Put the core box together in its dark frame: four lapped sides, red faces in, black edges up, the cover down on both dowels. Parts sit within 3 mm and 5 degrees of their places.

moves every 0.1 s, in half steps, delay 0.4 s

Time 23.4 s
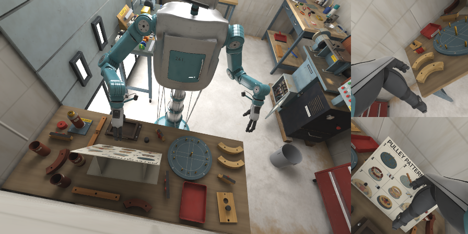C556 R451692353500600500496500400096t515488623i521606624m504606625e422660442 L638702384500600500504500600096t515512623i521394624m504394625e627677473

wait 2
L500498500
R500498500e497508497 Le505510498
Re496514494 Le508518494
Re496518492 Le509522493
Re495518490 Le509522493
Re495520490 Le512524491
Re494524487 Le515528488
Re495526485 Le515530486
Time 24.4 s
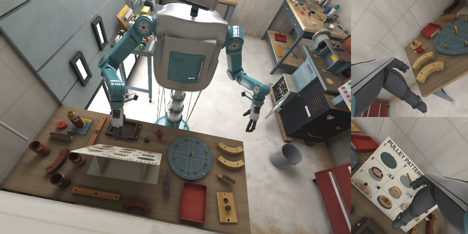C556 R451692354500600500496500400096t515488623i521606624m504606625e421662441 L639702384500600500504500600096t515512623i521394624m504394625e628679473

R500498500e493526485 L500498500e516532484
Re493526483 Le519532483
Re496528482 Le519532481
Re496528482 Le519532481
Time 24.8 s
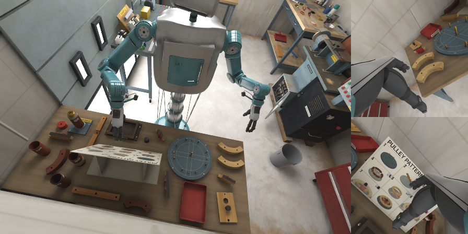C556 R451691354500600500496500400096t515488623i521606624m504606625e420666439 L639702384500600500504500600096t515512623i521394624m504394625e631684471

Re496528482 Le520530480
Re497528480 Le520530480
Re497526480 Le518530479
Re497526480 Le518528479
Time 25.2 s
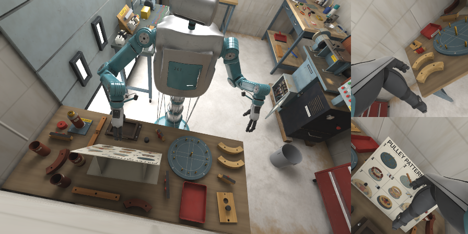C556 R451691354500600500496500400096t515488623i521606624m504606625e419672436 L638702384500600500504500600096t515512623i521394624m504394625e634691468

R500500500e497526480 Le519526477
Re497524480 L500502500e518524479
Re498520482 Le515520482
R500502500e498516487 Le512516485
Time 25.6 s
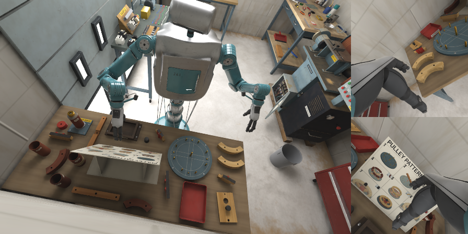C556 R452691354500600500496500400096t515488623i521606624m504606625e418679432 L639702384500600500504500600096t515512623i521394624m504394625e638698463

Re500512489 Le508512488
hold
Re499506496 Le504504495
L500502500
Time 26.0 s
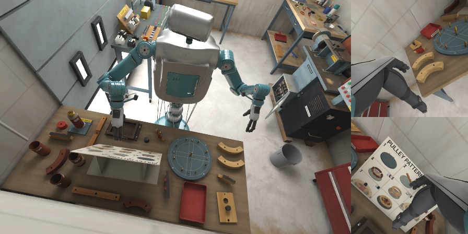C556 R451691354500600500496500400096t515488623i521606624m504606625e417684427 L638702384500600500504500600096t515512623i521394624m504394625e642703459

hold
hold
hold
L477502481500504500500t500497501i500503501m500504500e520482498
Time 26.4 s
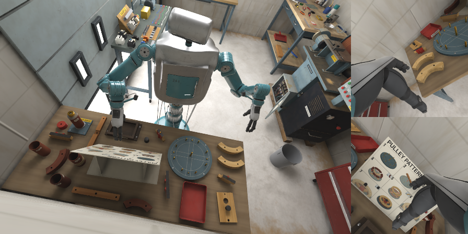C556 R451691354500600500496500400096t515488623i521606624m504606625e417685426 L639702384500600500504500600096t515512623i521394624m504394625e643705457

L450500461500510500500t500491501i500509501m500509500e530472481
L422500445500516500500t500488501i500511501m500512500
L403498434499520502500t500488500i500512500m500512500
L392500434499520502500t500489500i500511500m500512500
